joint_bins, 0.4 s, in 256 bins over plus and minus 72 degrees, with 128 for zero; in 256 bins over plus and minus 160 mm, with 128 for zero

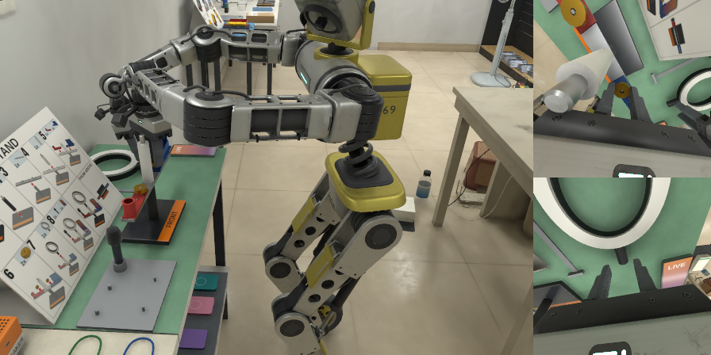R joints 94 15 -122 45 -55 84 34, 548 -176 859, -25 5 -97, -19 -98 0, 40. L joints 96 17 -93 82 96 -89 -77, 479 40 951, 0 0 -100, 62 -79 0, 25. Torso joints 378. Base. Camera 324 1006 1472, -11 -85 -52, -99 12 1

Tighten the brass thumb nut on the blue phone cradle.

128 128 128 128 128 128 128 92 127 128 129 128 127 127 164 94 128 128 128 128
